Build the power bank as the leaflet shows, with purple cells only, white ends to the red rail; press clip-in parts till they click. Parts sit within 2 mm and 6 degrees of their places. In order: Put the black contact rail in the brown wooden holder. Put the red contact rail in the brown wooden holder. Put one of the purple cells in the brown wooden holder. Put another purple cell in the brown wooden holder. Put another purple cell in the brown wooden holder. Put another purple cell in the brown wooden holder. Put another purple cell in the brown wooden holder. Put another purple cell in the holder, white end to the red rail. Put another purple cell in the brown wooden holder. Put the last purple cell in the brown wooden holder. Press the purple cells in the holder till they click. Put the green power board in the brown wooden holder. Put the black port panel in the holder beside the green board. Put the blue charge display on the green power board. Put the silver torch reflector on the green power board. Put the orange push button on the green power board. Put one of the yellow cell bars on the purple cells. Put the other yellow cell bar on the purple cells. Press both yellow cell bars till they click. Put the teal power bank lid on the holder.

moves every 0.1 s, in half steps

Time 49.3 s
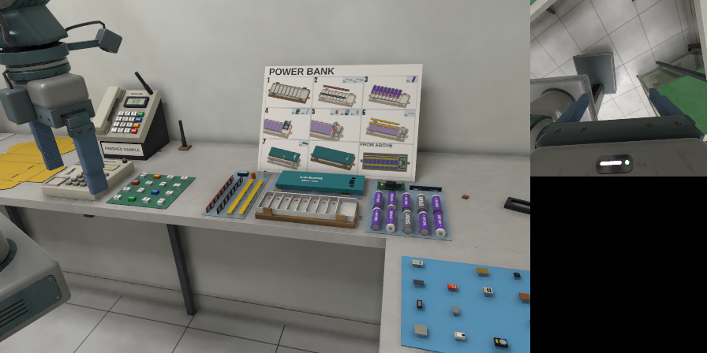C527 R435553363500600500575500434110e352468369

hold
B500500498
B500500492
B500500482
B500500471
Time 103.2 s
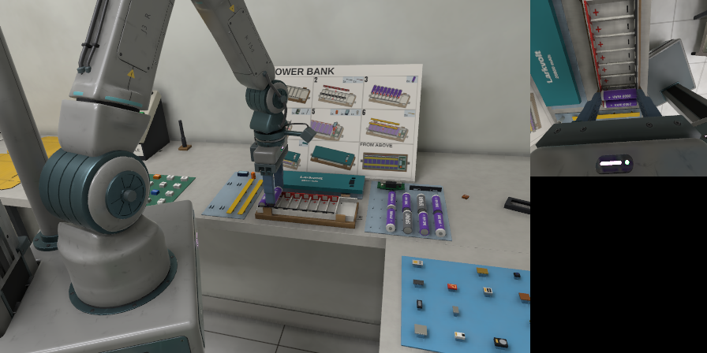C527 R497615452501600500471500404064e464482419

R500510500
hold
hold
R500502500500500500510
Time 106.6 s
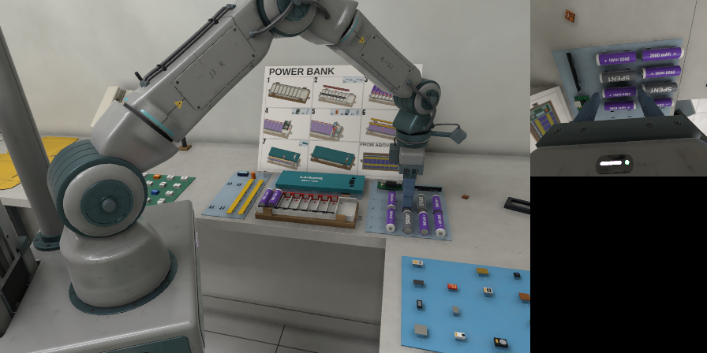C527 R572619445500600499471499404069e505511417

R500514500
hold
R500500500
hold
R500500500500500500486
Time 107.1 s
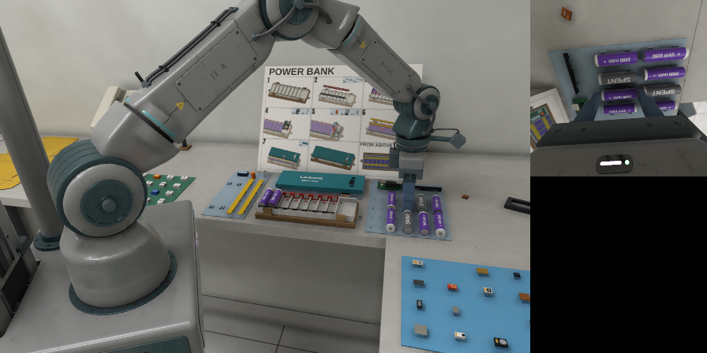C527 R572621445500600499471499404069e505512418

hold
hold
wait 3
R500484500
R498468500
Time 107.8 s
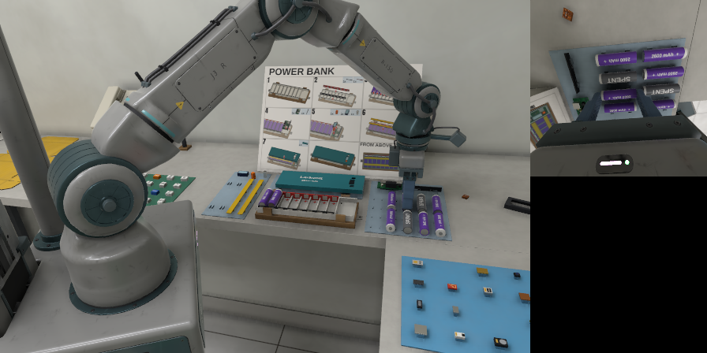C527 R572619445500600499471499404064e505511418

R494452499
R484448501
R456462504
R424482505
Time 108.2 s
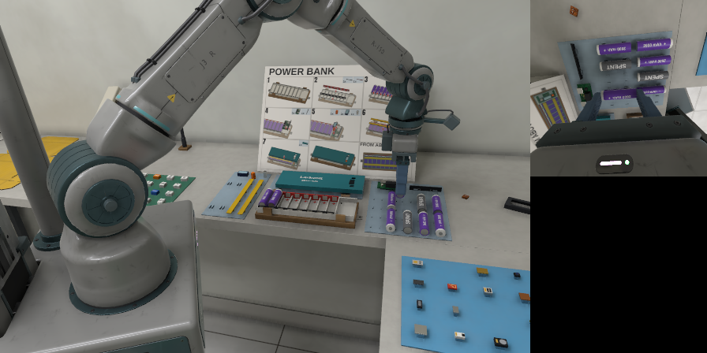C527 R565610446501600499471500404064e500504416

R394496508
R380500509
R372500508
R372498508
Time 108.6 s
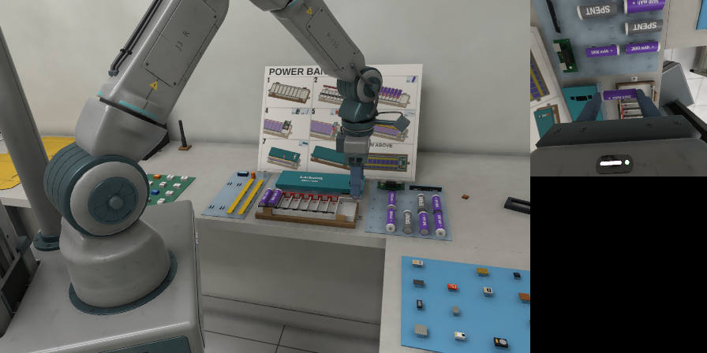C527 R540610447501600499471500404064e487492416

R372498508
R372500510
R376500510
R382502509
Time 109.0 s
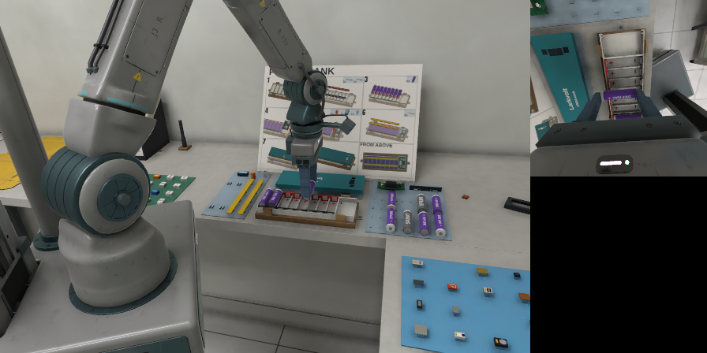C527 R514610449501600500471500404064e472484416

R408506506
R438510505
R470510501
R490508500
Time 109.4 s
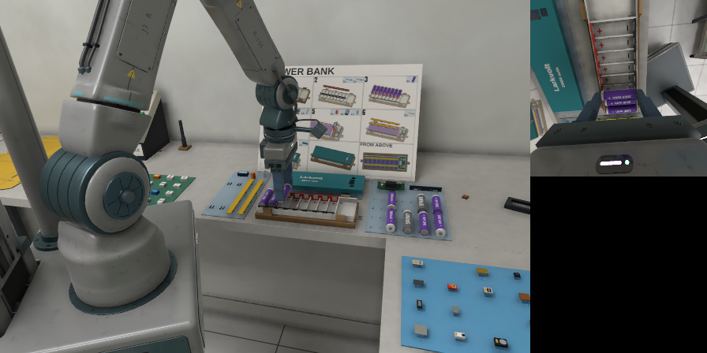C527 R503612450501600499471500404064e466481417

hold
hold
hold
R500506500
R500514500
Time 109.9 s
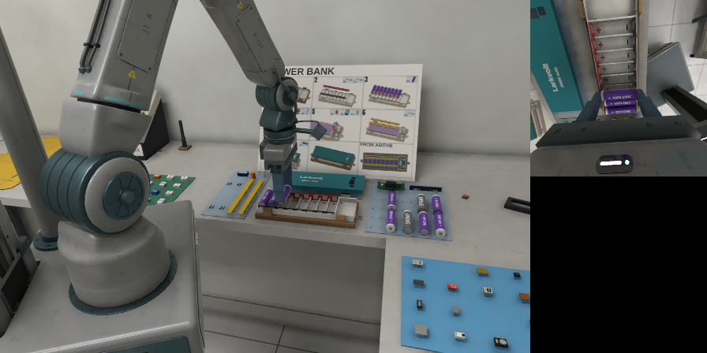C527 R503613450501600499471500404064e466481417

R500518500
R500516500
R500508500
hold
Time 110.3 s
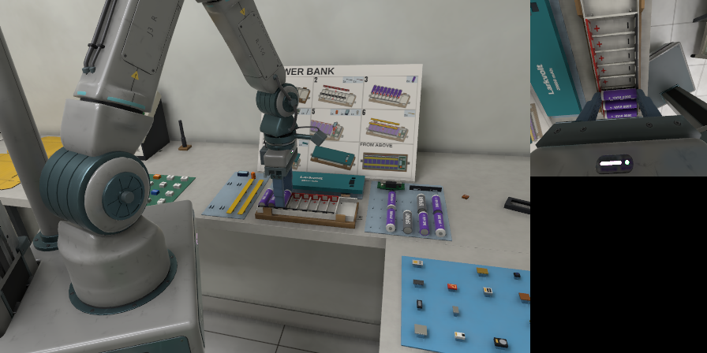C527 R503616450500600499471500404064e468483419

R500502500
hold
R500502500500500500510
R500502500500500500505
hold
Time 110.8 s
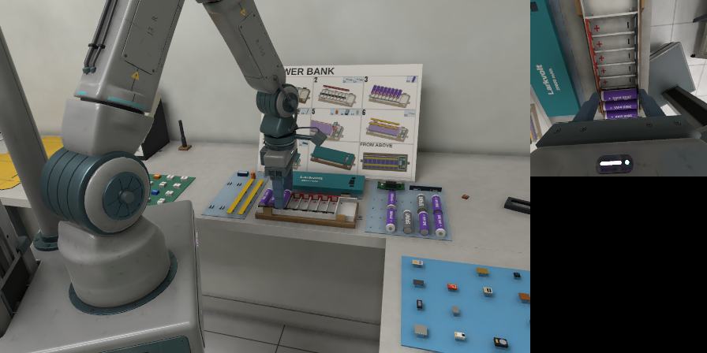C527 R503616450501600499471500404069e468483419

hold
hold
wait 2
R500484500
R504472499
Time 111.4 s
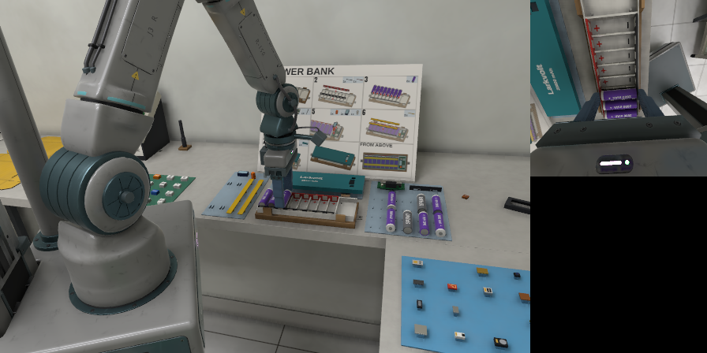C527 R503615450500600499471500404069e467483418

R516470497
R536478496
R568490492
R598496489
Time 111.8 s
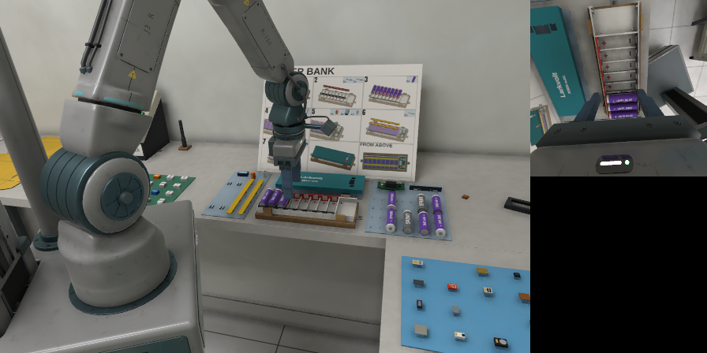C527 R510610449501600499471500404069e469482416

R615500486
R623500484
R625500484e563538503
R625500484e563542503
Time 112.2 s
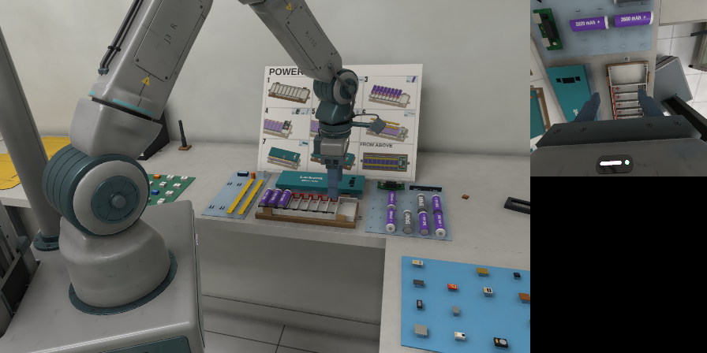C527 R532610447500600499471499404069e482489416

R624500486e565546501
R624500486e566552496
R623500484e568558494
R623500484e568564494
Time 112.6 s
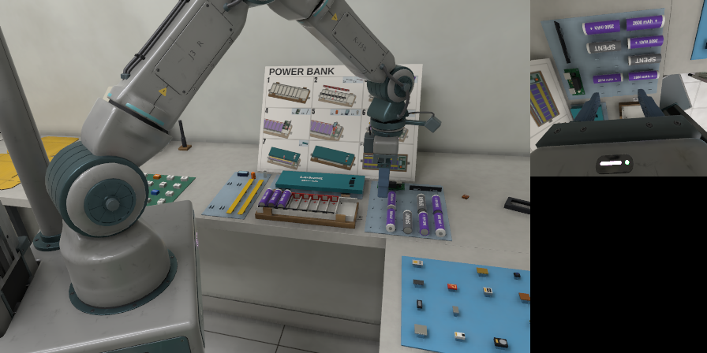C527 R561610444500600499471499404069e496500416

R621500485
R611504487
R585514489
R558524494
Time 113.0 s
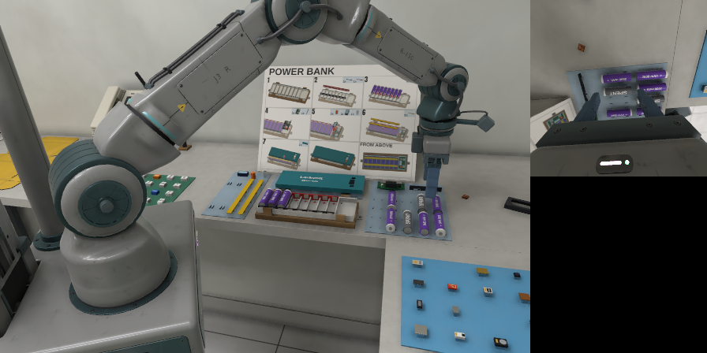C527 R583611441500600499470499404069e509514414

R528524497
R510518500
R500508500
hold
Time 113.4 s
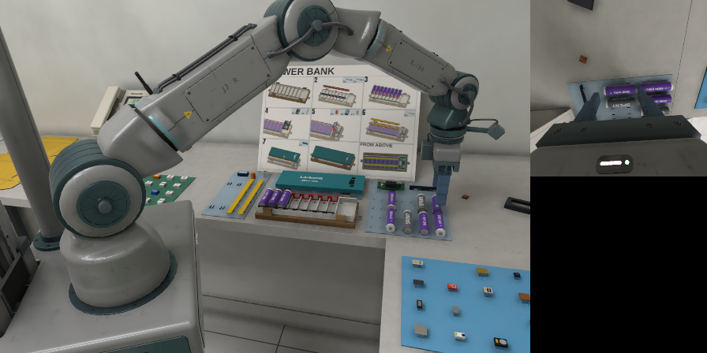C527 R587615441500600499471499404069e512519414

hold
hold
R500510500
R500520500
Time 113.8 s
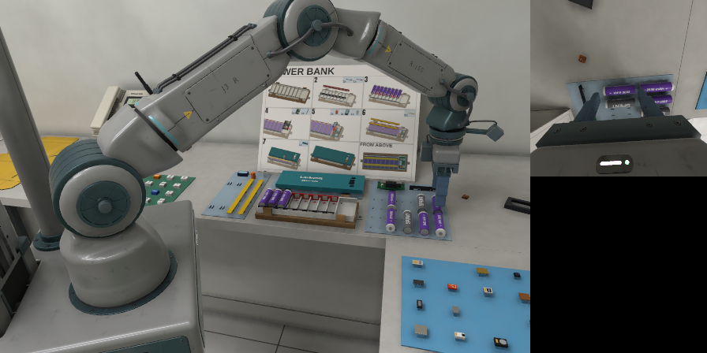C527 R587617441500600499471499404069e512519414

R500526500
R500524500
R500514500
hold
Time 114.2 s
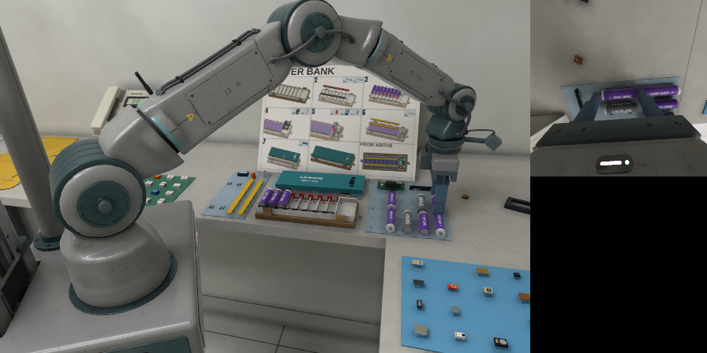C527 R587621441500600499471499404069e513522415

hold
R500500500500500500486
hold
hold
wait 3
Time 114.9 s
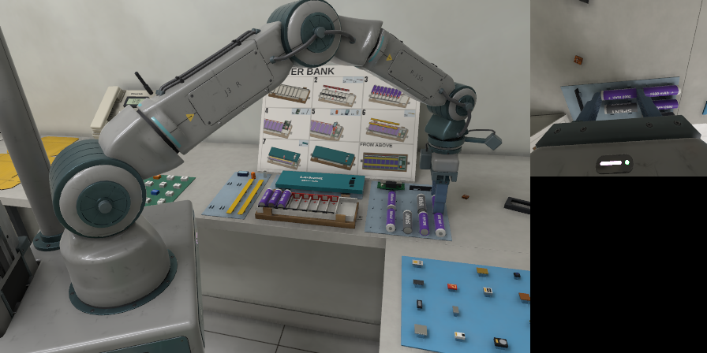C527 R587621441500600499471499404064e513522415

R500486500
R500470500
R496452499
R486446500
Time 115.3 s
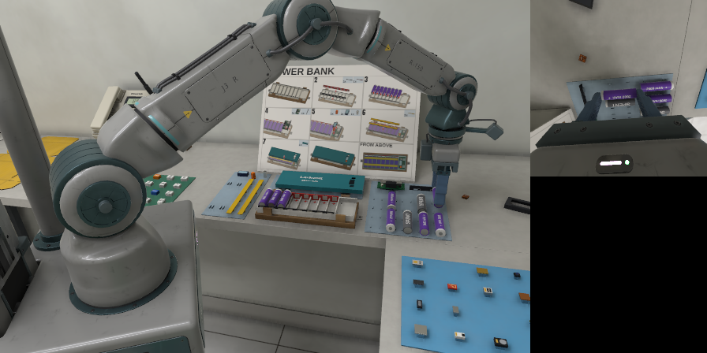C527 R587615441501600499471499404064e512519414

R458460503
R428482509
R400496511
R384498512
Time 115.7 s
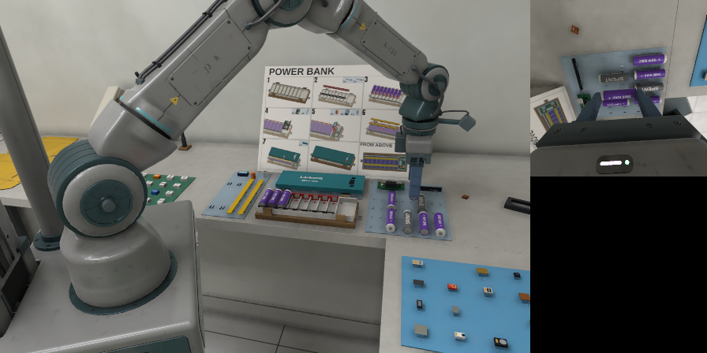C527 R570610442501600499471499404064e503506415

R375498514
R373498514
R375500514
R376500512
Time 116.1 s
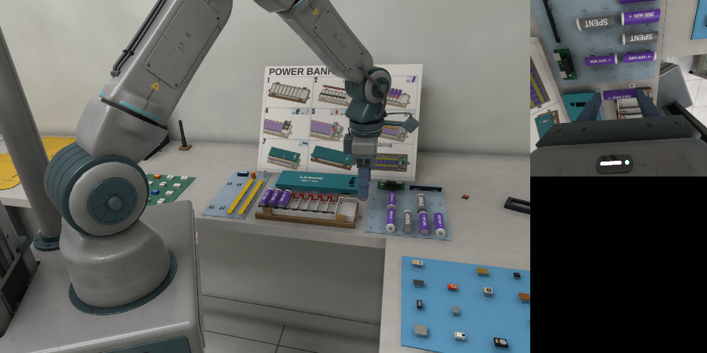C527 R544610445501600499471500404064e488493416

R376500512
R376500512
R378500513
R386500512
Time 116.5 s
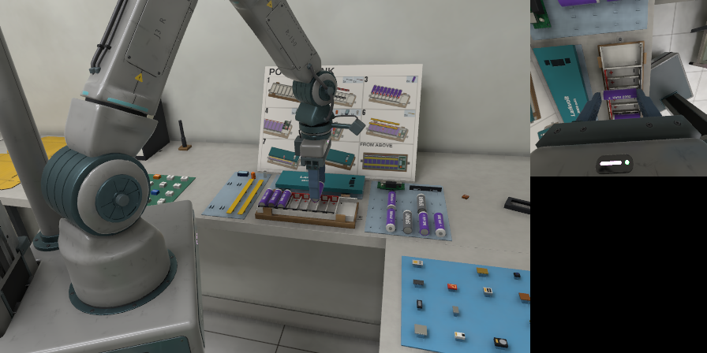C527 R519610447501600499471500404064e474484416

R412506509
R442510506
R472510503
R490508500
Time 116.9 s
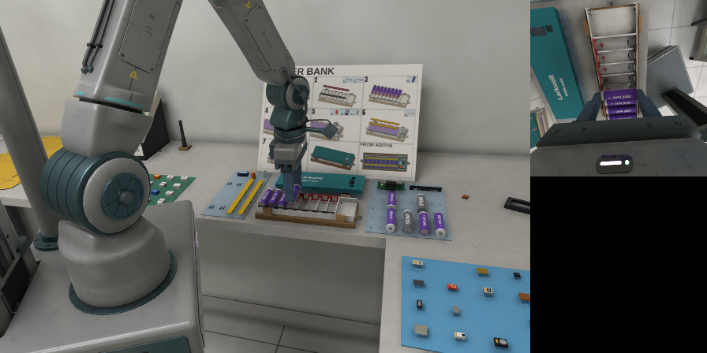C527 R508612448501600499471500404064e468482416

hold
hold
hold
R500506500
R500514500
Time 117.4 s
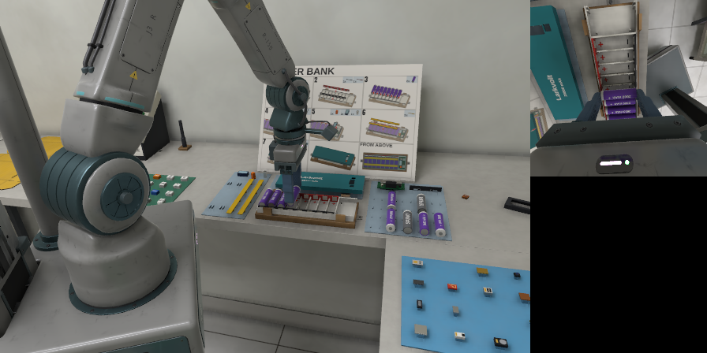C527 R508613448500600499471500404064e469482417

R500518500
R500516500
hold
hold
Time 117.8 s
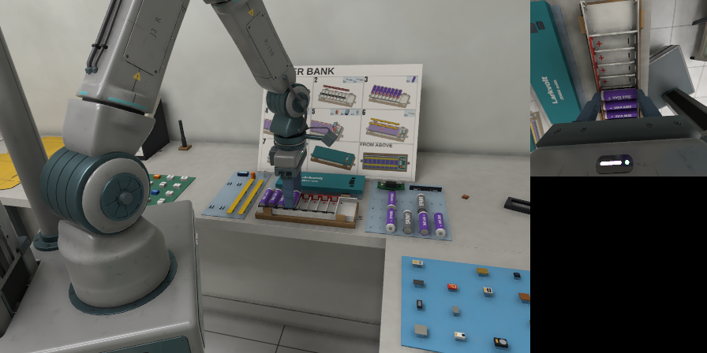C527 R508616448500600499471499404064e470484418

hold
R502502500500500500510
R502502500500500500505
hold
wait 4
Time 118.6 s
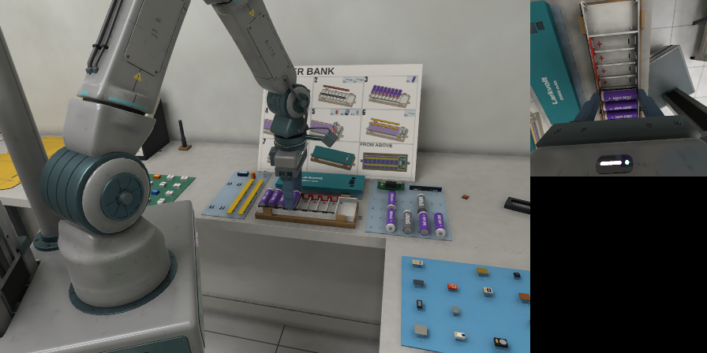C527 R508616448500600499471499404069e470484419

hold
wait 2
R500484500
R502470500
R513470494
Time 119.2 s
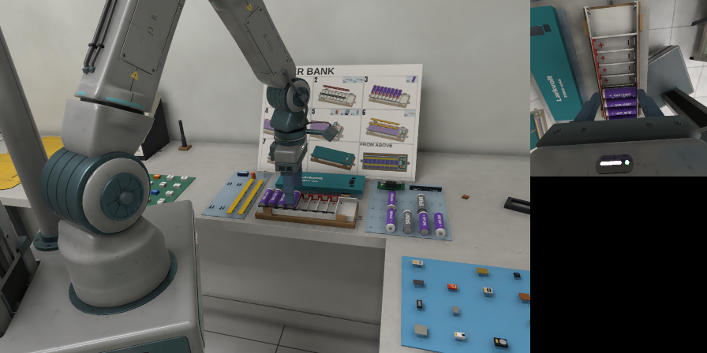C527 R508613449501600499471500404069e469483417

R530480487
R563490477
R590496468
R607500461
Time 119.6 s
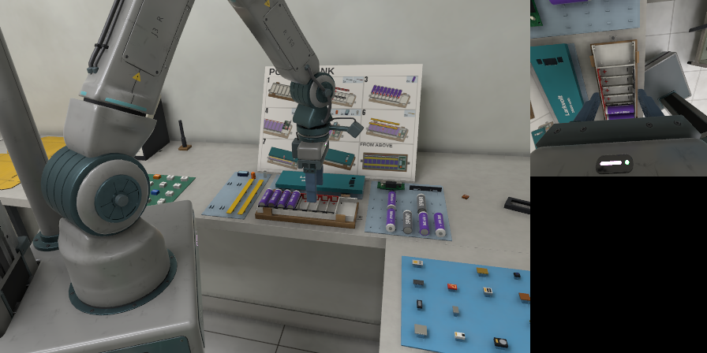C527 R523610443500600499471499404069e474483414

R612500458
R616500455
R616500455
R616500455
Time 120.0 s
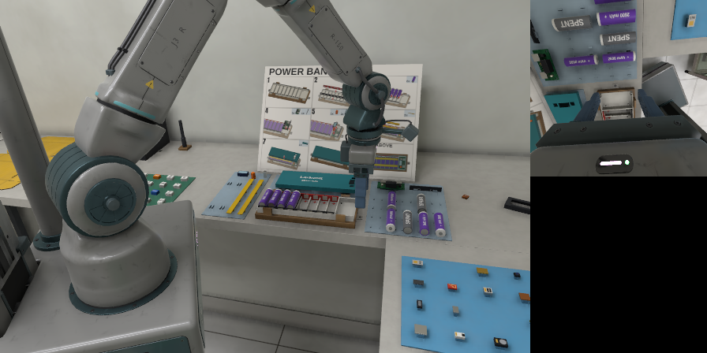C527 R547610434500600499471499404069e487489411

R614500456
R612502458
R605504461
R580514470
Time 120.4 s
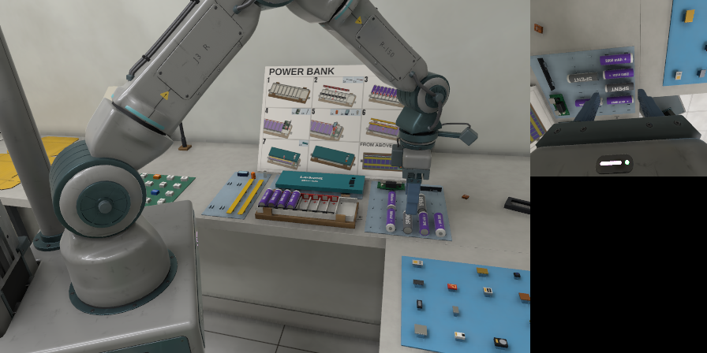C527 R569611426500600499471499404069e500499407

R551522479
R525524492
R508518497
R500510500
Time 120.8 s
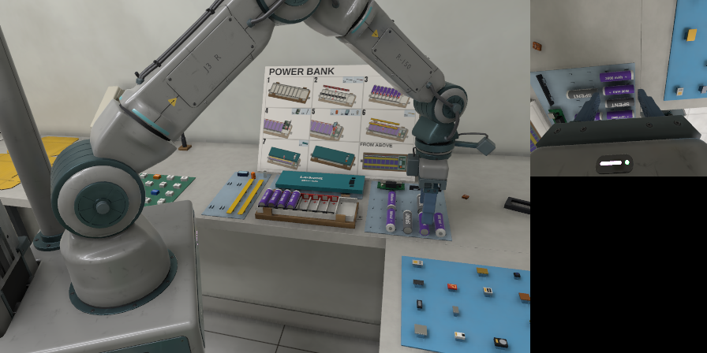C527 R574615424500600499471499404069e506504407

hold
hold
hold
R500510500
R500520500
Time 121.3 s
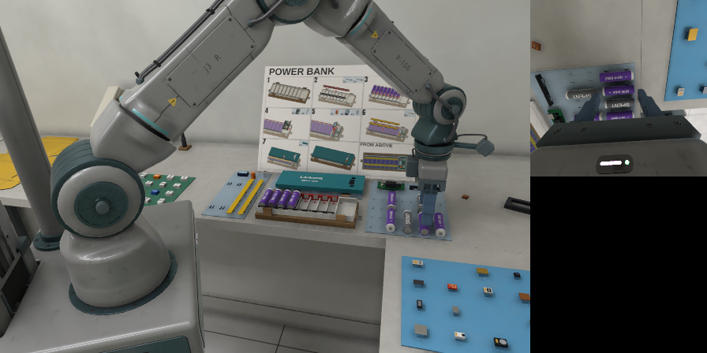C527 R574616424500600499471499404069e506505407

R500526500
R500522500
hold
R500504500
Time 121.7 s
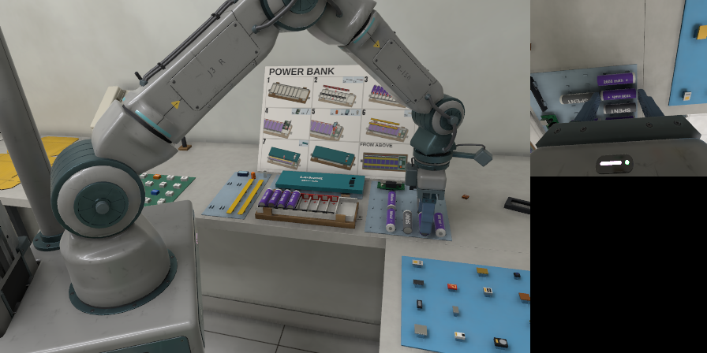C527 R574621424500600499471499404069e508507407

hold
hold
R500500500500500500486
hold
hold
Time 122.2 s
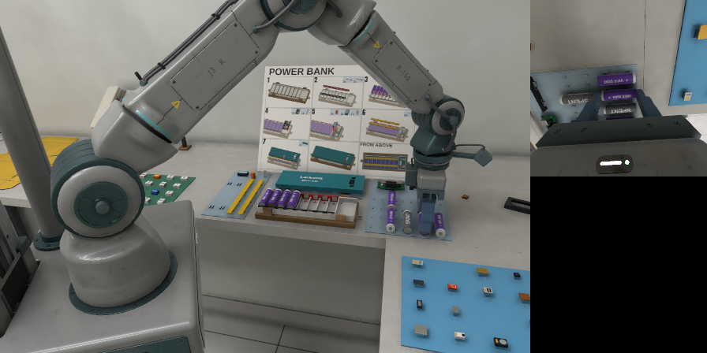C527 R574621424500600499471499404064e508507407

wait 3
R500486500
R500470500
R494454501
R487448504
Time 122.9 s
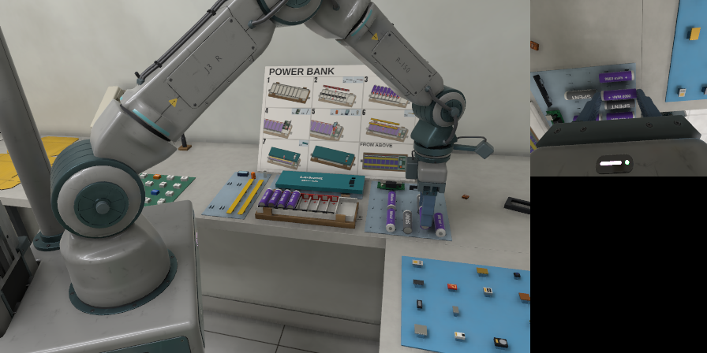C527 R574615424500600499471499404064e505504407

R462462513
R437482523
R411494536
R394498543
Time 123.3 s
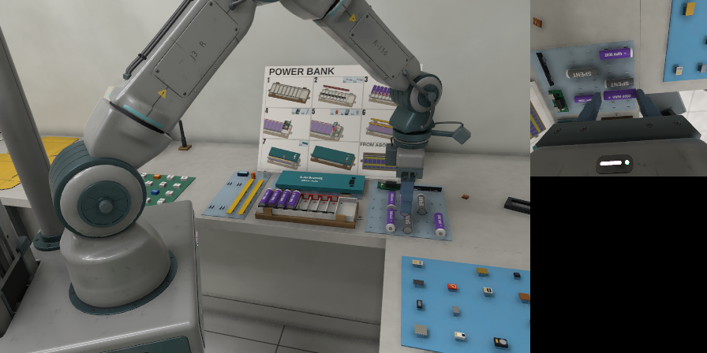C527 R562610429501600499471499404064e497496408

R384500545
R382500543
R384498543
R384498545
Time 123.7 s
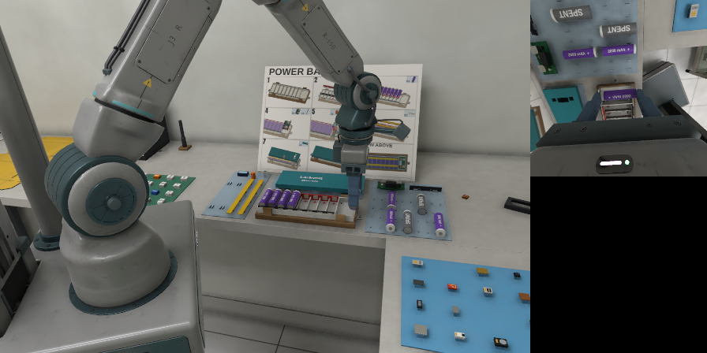C527 R540610437501600499471499404064e483487412

R388500544
R397502538
R420506528
R447510520
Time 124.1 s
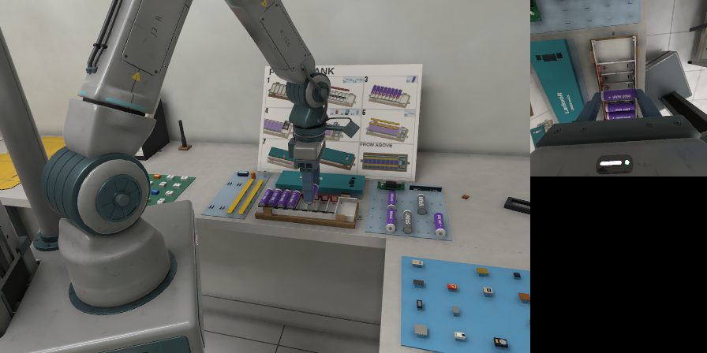C527 R516611446501600499471500404064e472483415

R473510511
R492506503
R500504500
hold
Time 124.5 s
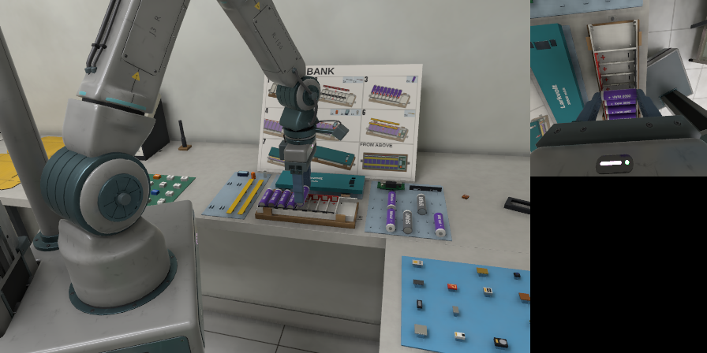C527 R513612447500600499471499404064e471483416

hold
hold
R500506498
R500514498
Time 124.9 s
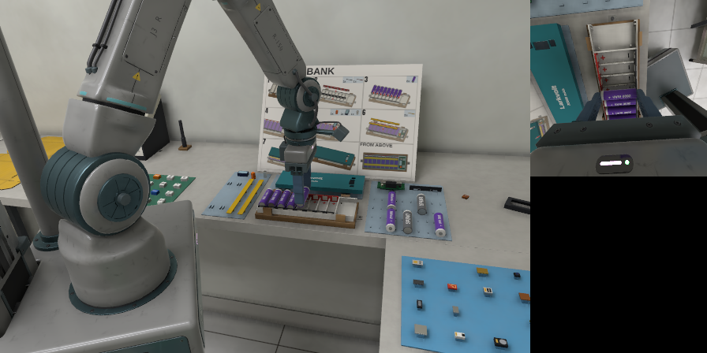C527 R513613447500600499471499404064e472483416

R500518500
R500516500
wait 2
R500502500
hold
